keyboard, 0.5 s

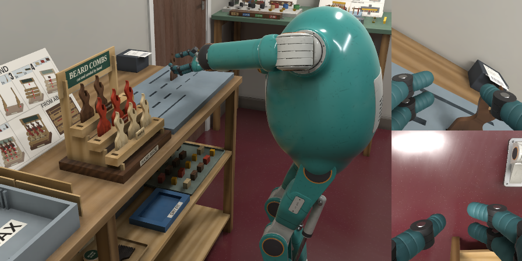R 522 1094 1910, -1 100 2, -39 2 -92, 21, tips 0 -20 146, 12 18 146, -12 18 146. L -86 598 1927, -88 11 45, 35 -50 80, 45, tips 0 32 145, 12 -31 146, -12 -30 147. Base. Camera 1586, 0 43 90, 100 1 0

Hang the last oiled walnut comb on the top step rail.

B -1 -66 0.4
